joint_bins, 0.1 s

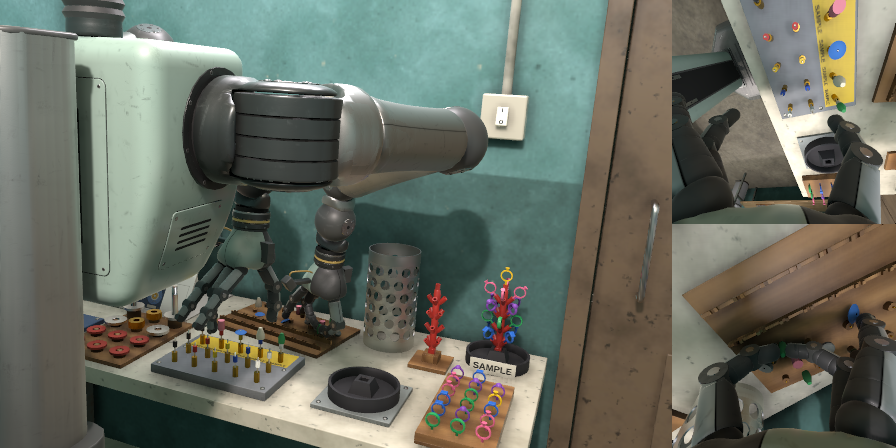R joints 89 22 -110 88 -61 -1 95, 564 -75 14, 7 13 -99, 49 86 15, 4, tips 0 -13 129, 23 84 142, 0 9 130, -23 87 141. L joints 106 1 -106 118 -67 12 6, 318 -46 119, -10 1 -100, 93 -35 -9, 104, tips 0 62 146, 23 -103 129, 0 -60 147, -23 -103 129. Torso joints 725. Base. Camera -531 -540 500, 91 36 -22, 38 -92 5

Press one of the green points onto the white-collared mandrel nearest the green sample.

128 128 128 128 128 128 128 0 128 129 128 128 126 129 128 128 128 128 128 128 127 137 128 133 128 124 140 180 128 127 128 128 128 128 128 130 128 128 128 128 128 128 128 128
